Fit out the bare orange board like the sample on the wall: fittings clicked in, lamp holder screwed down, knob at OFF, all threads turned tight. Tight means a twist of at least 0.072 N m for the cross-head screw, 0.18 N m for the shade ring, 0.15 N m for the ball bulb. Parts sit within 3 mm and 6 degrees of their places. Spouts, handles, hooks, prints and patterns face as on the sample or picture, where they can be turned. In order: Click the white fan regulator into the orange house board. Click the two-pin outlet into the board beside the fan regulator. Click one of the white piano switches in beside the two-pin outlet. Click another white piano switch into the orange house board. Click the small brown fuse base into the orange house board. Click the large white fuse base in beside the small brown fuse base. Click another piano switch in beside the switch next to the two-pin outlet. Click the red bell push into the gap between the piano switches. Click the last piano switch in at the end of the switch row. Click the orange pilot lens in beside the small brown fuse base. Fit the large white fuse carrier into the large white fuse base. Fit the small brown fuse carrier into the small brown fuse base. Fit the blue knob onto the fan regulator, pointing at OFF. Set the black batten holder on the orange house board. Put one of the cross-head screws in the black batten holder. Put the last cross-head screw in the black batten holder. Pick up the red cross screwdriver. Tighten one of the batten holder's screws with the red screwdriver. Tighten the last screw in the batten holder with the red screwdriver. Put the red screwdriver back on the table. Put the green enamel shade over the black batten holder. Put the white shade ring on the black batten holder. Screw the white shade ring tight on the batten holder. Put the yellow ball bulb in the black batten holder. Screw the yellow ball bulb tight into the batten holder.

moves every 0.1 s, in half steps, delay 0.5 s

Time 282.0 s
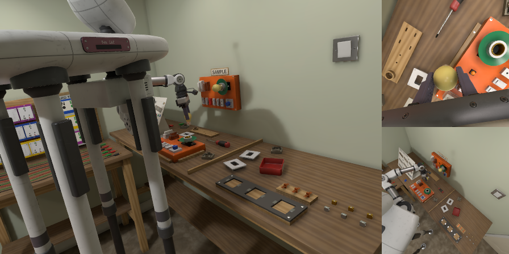C515 R483571584513599499482502402043e394509548

R498522473
R501514492
R501506498
hold
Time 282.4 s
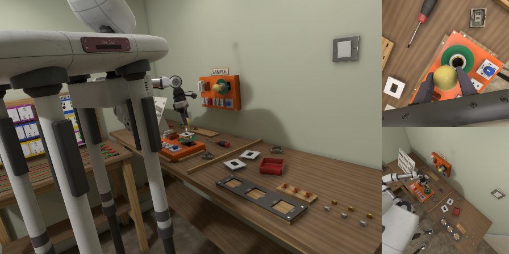C515 R481572557513599499482502402043e385509542

hold
hold
R500502500
R500506500
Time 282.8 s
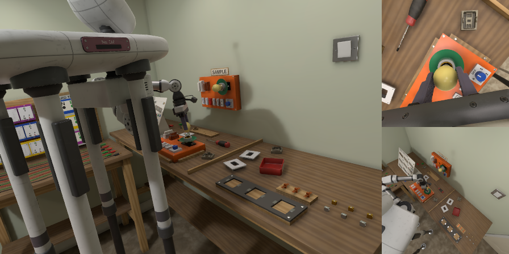C515 R481576552513599498482501402043e384509541

R500510500
R499512502
R499508502
R500504500
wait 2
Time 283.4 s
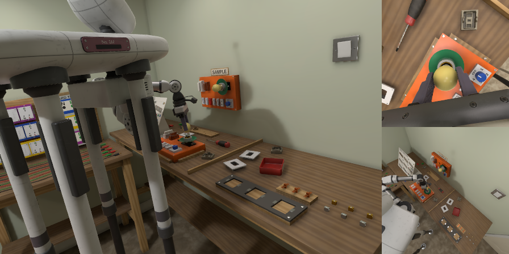C515 R480577552513599498482501402043e384509541

R500508500
R498514499
R500512500
R500504500
hold
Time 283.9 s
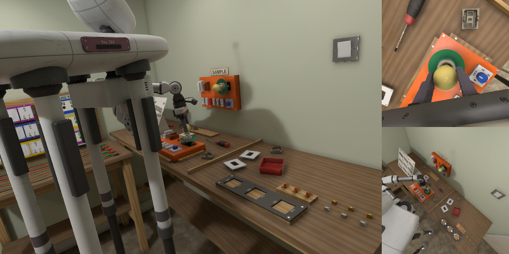C515 R480579552513599498482501402043e384510541

hold
R500504500500550500500
R498504499500600500500e502554525
R498504499500622500500
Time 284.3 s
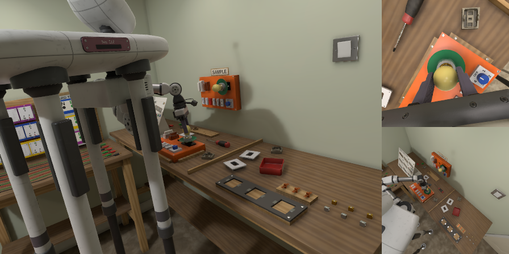C515 R480580552513599498482501402043e384510541

R498504499500624500500
R498504499500624500500
R497504501500624500500
R497504501503624499500e526538526
R497504501503624499500
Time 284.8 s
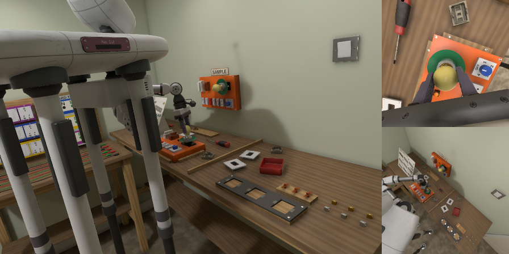C515 R480581552512599494450500414043e384515544

R498504504503624497500
R498504504504624495500
R498504504504624495500e510508507
R500504504502624494500e500494500
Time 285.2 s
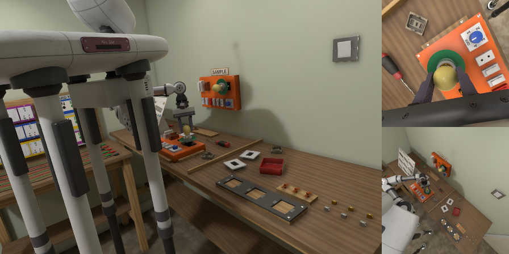C515 R479581551500599487400500496043e390525551

R500504504501624494500
R501504503501624494500
R501504503500624496500
R501504503498624495500e486502492
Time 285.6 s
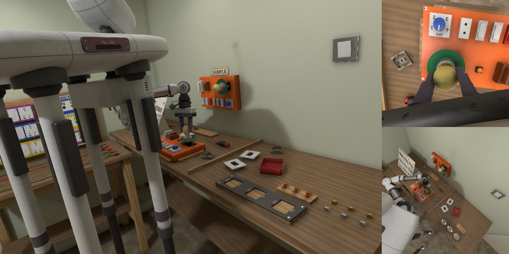C515 R479581551492599492426499567043e393529554

R504504502496624494500e487496490
R502504501495624496500
R502504501494624498500
R502504501494624498500
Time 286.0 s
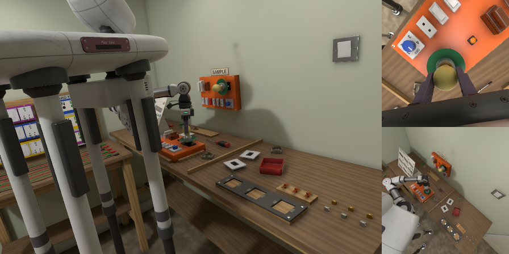C515 R479581552493600502517499599043e393532554

R503504499496624498500e498514499
R503504499496624500500e498494499
R503504499497624501500
R501504498498624499500
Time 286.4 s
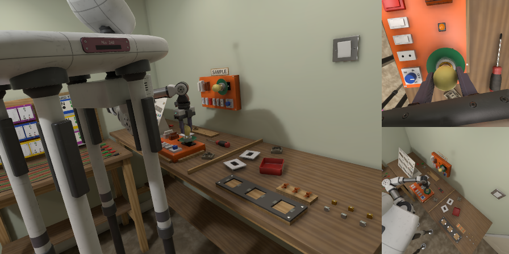C515 R479581552498600504582500558043e391532553

R501504498500624500500
R501504498500616500500
R500504500500574500500
R500502500500530500500
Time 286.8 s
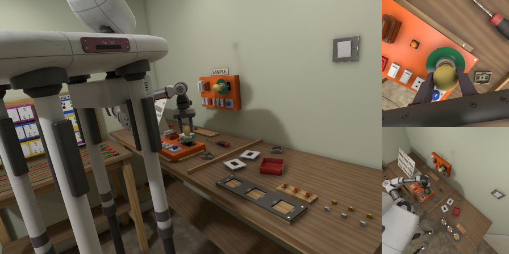C515 R479581552500600501593501462043e390535553

hold
hold
R500502500500500500510
R500502500500500500509
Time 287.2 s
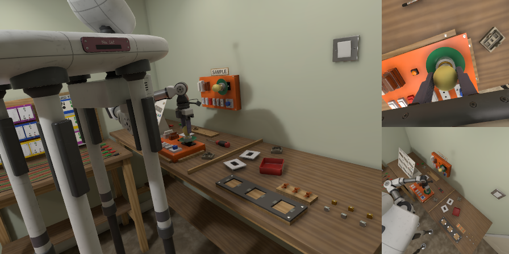C515 R480581552500600501541501409043e391539553

hold
hold
hold
hold
R500500500500492500500
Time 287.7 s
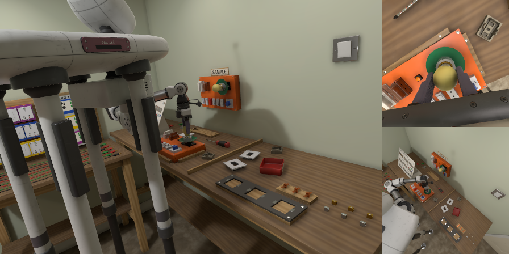C515 R480581552500600501529501404043e391540553

R500500500500454500500
R498498499500414500500
R498498499500392500500
R498498499500388500500
R500500500500388500500
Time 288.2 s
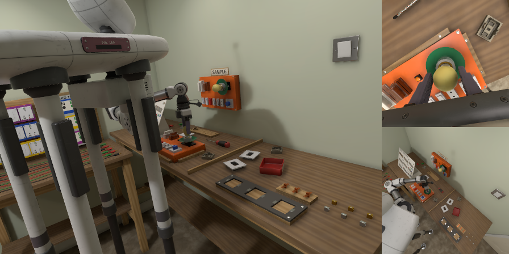C515 R480582552500600501529501404052e391540553

R500500500500388500500
R500500500498388499500
R500500500498388499500
R500500500500386500500
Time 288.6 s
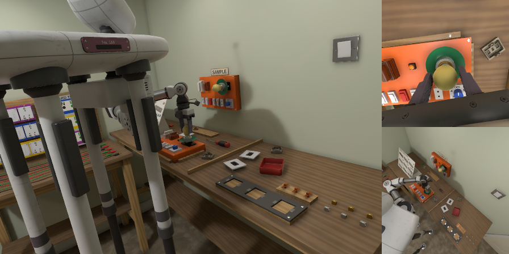C515 R479581552500600501573501431052e390537553

R499500502500386500500
R500500500500388500500
R500500500500388500500
R500500500500388500500
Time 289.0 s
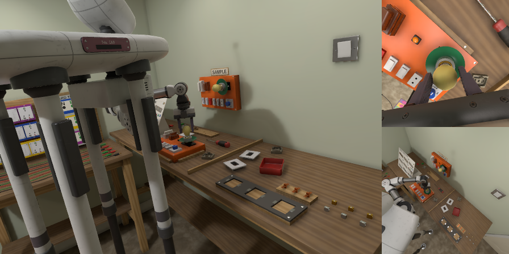C515 R479581552500600501599500516052e390530551

R500500500500388500500
R500500500500388500500
R500500500500388500500
R500500500500388500500
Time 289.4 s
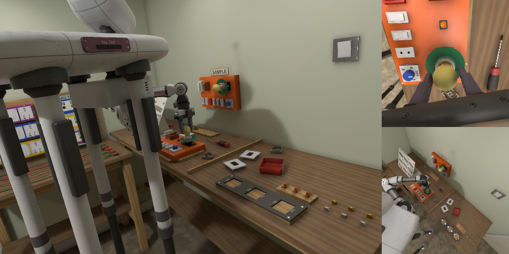C515 R479581552500600501563500577052e389524550

R500498500500386500500e500488496
R500498500500386500500e497506501
R500500500500388500500
R500500500500388500500e500502500
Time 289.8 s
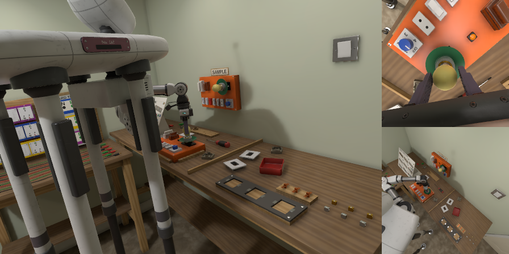C515 R479581552500600501487499599052e390517548

R500500500502396501487e499506502
R500502500500434500500
R500500500500474500500
hold
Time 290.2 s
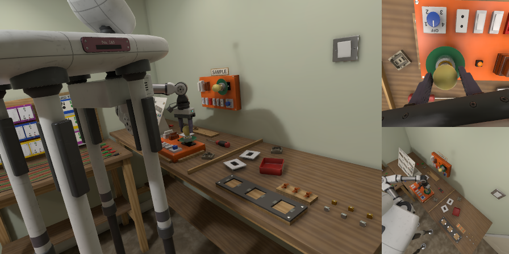C515 R480581552500600500418500557052e390514547

R500500500500508500500
R500500500500548500500
R500500500500590500500
R500500500500612500500
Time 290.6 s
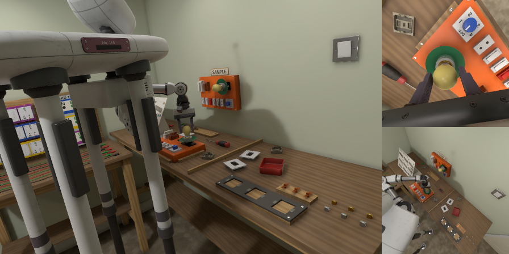C515 R479581552500600501400500493045e390513547

R500500500500614500500
R500500500500616500500
R500500500500616500500
R500500500500616500500
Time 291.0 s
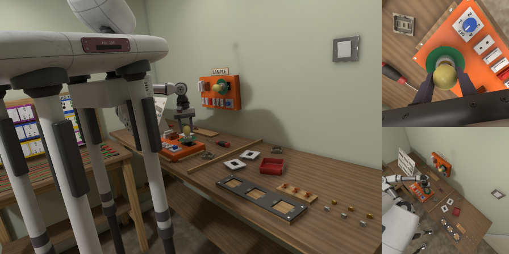C515 R479581552500600501400500504043e390514547

R500500500500616500500
R500500500500616500500e501538509
R500500500500616500500
R500500500500616500500
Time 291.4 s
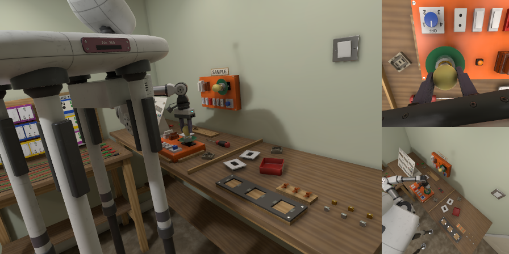C515 R480582552500600501435499576043e390521550

R500500500500616500500
R500500500500616500500
R499500502500616500500
R499500502498616499500
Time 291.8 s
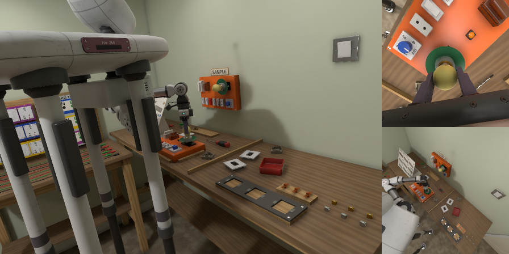C515 R479582552500600501514499599043e390529551

R499500502500616500500e501492498
R499500502500614500500
R501500503500614500500
R501500503500616500500
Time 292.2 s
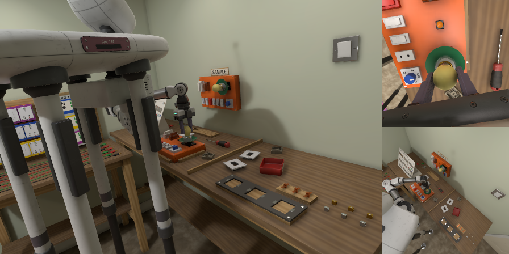C515 R479582552500600501583500555043e390534552

R500500500500616500500e501484498
R500500500500616500500e499478497
R500500500500608500500
R500500500500570500500
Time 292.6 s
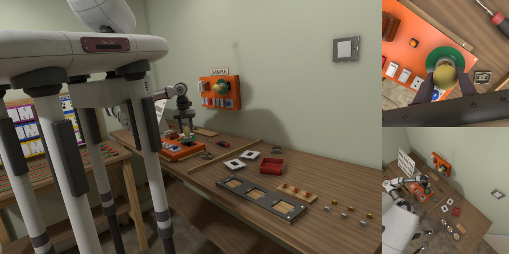C515 R479582552500600501597500475043e390536552

hold
hold
R500500500500500500500
hold
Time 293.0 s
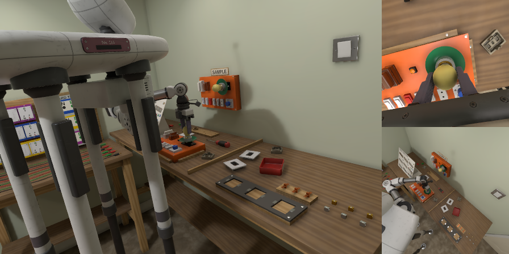C515 R479582552500600500546500411043e390535553

R500500500500500500510
R500500500500500500509
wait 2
R500500500500492500500
R500500500500454500500
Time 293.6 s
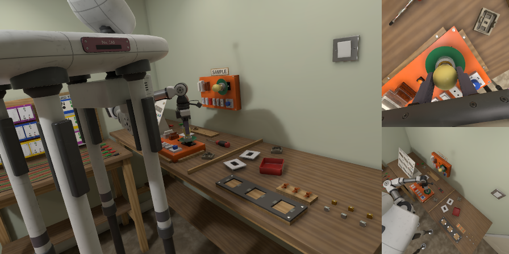C515 R479582552499600500517501401043e390537553

R500500500500412500500
R500498500500388500500
R502498501500384500500
R500500500500384500500
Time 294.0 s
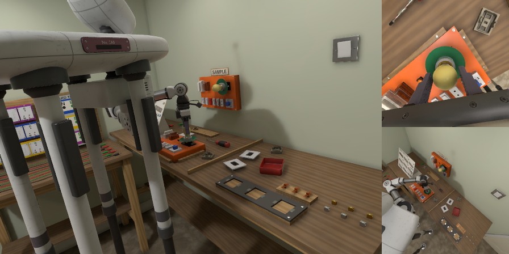C515 R479582552499600500517501401052e390537553

R500500500500384500500
R500500500500384500500
R500500500500384500500
R500500500500384500500
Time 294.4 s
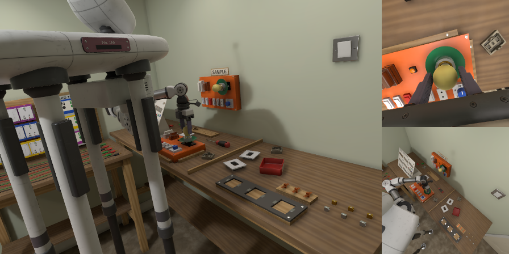C515 R479582552500600500565501424052e390533552

R500500500500384500500
R500500500500384500500
R500500500500384500500
R500500500500384500500
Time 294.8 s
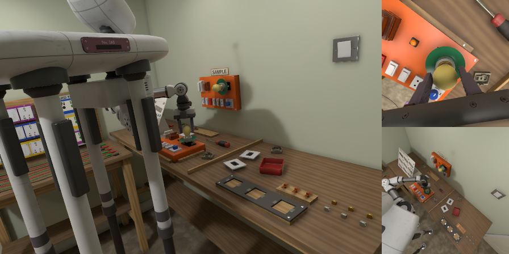C515 R480582552500600500600500498052e390527551

R500500500500384500500
R500500500500384500500
R500500500500384500500e499494497
R500500500500384500500e500500500
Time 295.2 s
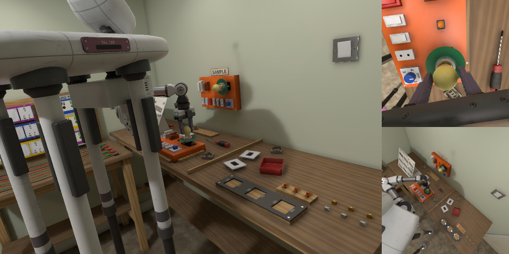C515 R480582552500600501560500580052e390518549

R500500500500386500500e499506502
R500500500500386500500e499506502
R500500500500384500500
R500500500500384500500e500502500
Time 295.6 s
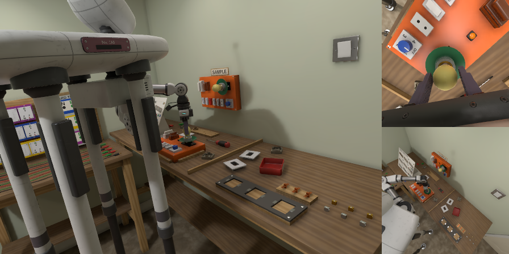C515 R480582552500600501490499600052e390512547

R500500500500392500487e499506502
R500500500500430500500
hold
hold
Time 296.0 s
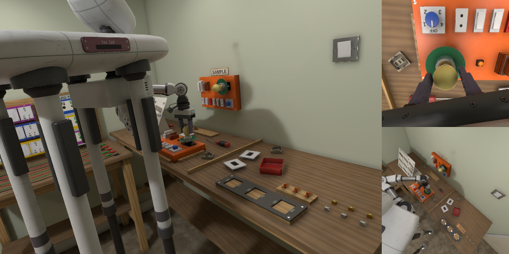C515 R480582552500600500419500559052e390513547

R501500498500508500500
R501500498500546500500
R501500498500590500500
R500500500500612500500
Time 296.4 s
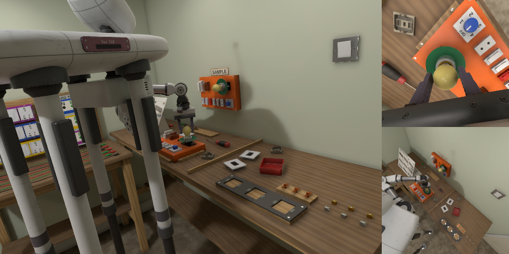C515 R480582552500600501400500492044e390513547

R500500500500618500500
R500500500500618500500e500540511
R500500500500616500500
R498500499500616500500
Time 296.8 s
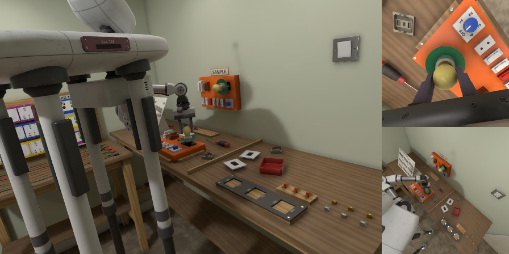C515 R480582552500600501401500511043e390515548

R498500499500616500500
R500500500500616500500
R500500500500616500500
R500500500500616500500
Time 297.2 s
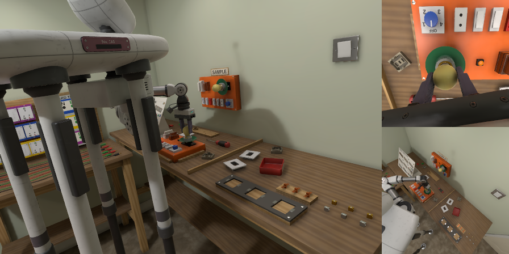C515 R480582552500600500443500582043e389523550

R500500500500616500500
R500500500501616498500
R500500500501616498500e498536504
R499500502500614500500
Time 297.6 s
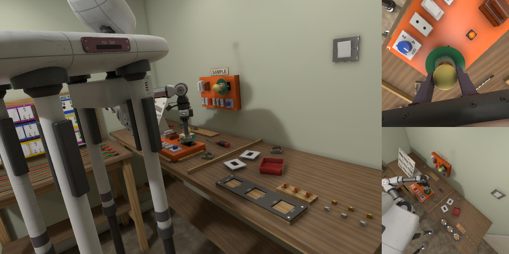C515 R480582552500600500523500597043e390529552

R500500500500614500500e499514502
R500500500500616500500e499484497
R500500500500616500500
R500500500500616500500
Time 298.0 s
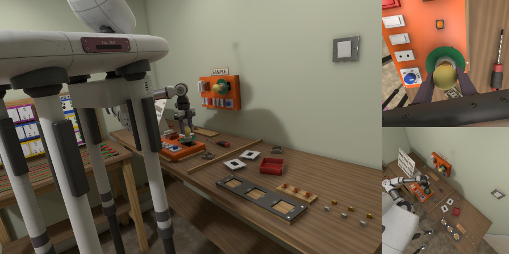C515 R479582552500600501588500547043e390535553

R500500500500616500500
R500500500500616500500
R502500501500608500500
R502500501498570499500
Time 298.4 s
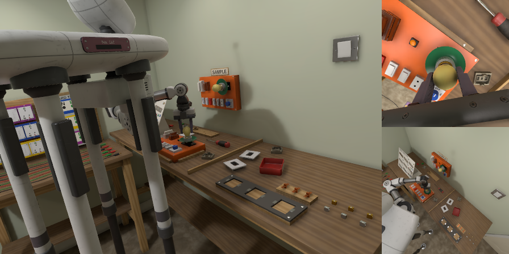C515 R479583552499600501594501466043e390536553

hold
R500500500500504500500
hold
R502500501500500500510
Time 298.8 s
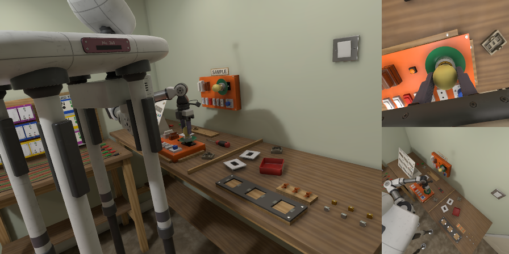C515 R479583552500600501547501411043e391539553

R502500501500500500509
hold
hold
hold
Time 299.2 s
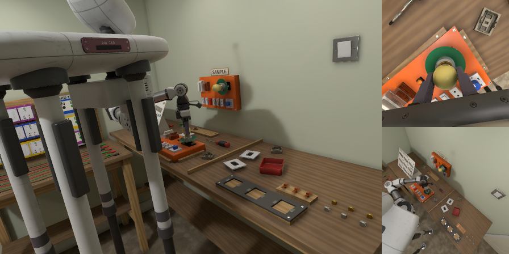C515 R479583552499600501517501401043e391541553

hold
R498500499500492500500
R498500499500452500500
R500500500500410500500
R500500500500390500500
R500500500500386500500
